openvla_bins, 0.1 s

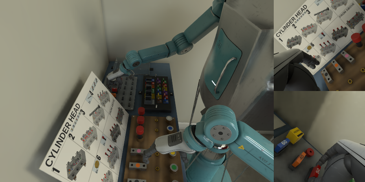R -129 -13 972, -3 76 65, -99 -9 6, 15, tips 15 26 124, 16 69 125, 6 44 74. L 91 212 525, 3 77 64, 100 3 -8, 96, tips 15 12 123, 21 -106 124, 4 -106 125. Base. Camera 647, 0 -77 -64

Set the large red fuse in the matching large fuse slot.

128 128 128 128 128 128 0 128 133 127 128 123 127 128 128 126 128 128 128 128 128 128 255 128 128 128 128 128 128 128 128 128 128 128 128
